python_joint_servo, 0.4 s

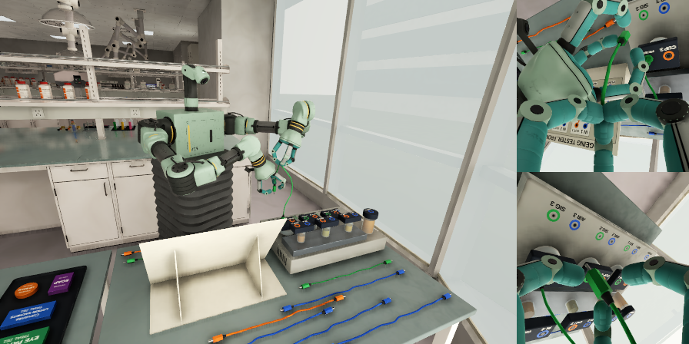R joints 74 14 -72 105 -136 89 170, 480 114 233, 17 53 -83, 29 78 55, 38, tips 0 -27 132, 24 14 133, -23 13 133. L joints 89 33 -65 90 -112 118 97, 508 97 349, -11 -42 -90, 22 87 -43, 0, tips 0 7 133, 5 -4 133, -7 -3 133. Torso joints 420. Base. Camera 1111 -677 658, -64 69 -33, 72 69 4
right.servo_j([1.297, 0.242, -1.255, 1.832, -2.379, 1.551, 2.974])
right.gripper.move(0.038)
right.move_thumb(0.000, -0.027, 0.132)
right.move_index(0.024, 0.014, 0.133)
right.move_middle(-0.023, 0.013, 0.133)
left.servo_j([1.555, 0.570, -1.140, 1.568, -1.961, 2.064, 1.699])
left.gripper.move(0.000)
left.move_thumb(0.000, 0.007, 0.133)
left.move_index(0.005, -0.004, 0.133)
left.move_middle(-0.007, -0.003, 0.133)
torso.move(0.420)
base.move(0.000, 0.000, 0.000)

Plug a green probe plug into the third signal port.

right.servo_j([1.294, 0.240, -1.256, 1.831, -2.382, 1.549, 2.976])
right.gripper.move(0.029)
right.move_thumb(0.000, -0.021, 0.132)
right.move_index(0.019, 0.011, 0.132)
right.move_middle(-0.019, 0.011, 0.132)
left.gripper.move(0.014)
left.move_thumb(0.000, -0.010, 0.118)
left.move_index(-0.017, 0.009, 0.110)
left.move_middle(0.016, 0.008, 0.110)
